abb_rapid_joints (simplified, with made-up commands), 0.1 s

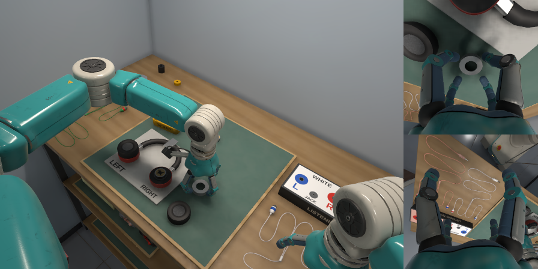R joints 96 52 -67 100 103 -98 -20, 457 -155 977, 0 0 -100, 0 100 0, 126, tips 0 -73 123, 72 0 123, 0 72 123, -72 0 123. L joints 80 51 -71 101 -92 87 159, 473 183 837, 0 0 -100, -5 100 0, 57, tips 0 35 123, 35 0 123, 0 -35 123, -35 0 123. Torso joints 345. Base. Camera 196 -171 1458, 43 57 -70, 82 -57 5
T_ROB_R: MoveAbsJ [95.9,51.7,-67.0,99.6,102.7,-97.6,-20.4], v10, fine, tool0;
T_ROB_R: g_MoveTo 126.1;
T_ROB_R: Set_thumb [0.0,-72.6,123.2];
T_ROB_R: Set_index [72.4,0.0,123.3];
T_ROB_R: Set_middle [0.0,72.4,123.3];
T_ROB_R: Set_ring [-72.4,0.0,123.3];
T_ROB_L: MoveAbsJ [79.8,51.0,-70.9,100.8,-92.4,87.3,158.6], v10, fine, tool0;
T_ROB_L: g_MoveTo 56.5;
T_ROB_L: Set_thumb [0.0,35.0,123.3];
T_ROB_L: Set_index [34.9,0.0,122.8];
T_ROB_L: Set_middle [0.0,-34.9,122.7];
T_ROB_L: Set_ring [-35.1,0.0,122.7];
Set_torso [345.5];
Set_base [0.0,0.0,0.0];

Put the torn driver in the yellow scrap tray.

T_ROB_R: MoveAbsJ [96.0,51.7,-67.0,99.7,102.7,-97.6,-20.4], v10, fine, tool0;
T_ROB_L: MoveAbsJ [80.5,53.0,-69.9,103.0,-90.9,88.5,158.6], v100, fine, tool0;
T_ROB_L: g_MoveTo 47.7;
T_ROB_L: Set_thumb [0.0,30.6,123.3];
T_ROB_L: Set_index [30.3,0.0,123.3];
T_ROB_L: Set_middle [0.0,-31.4,123.7];
T_ROB_L: Set_ring [-31.6,0.0,123.6];
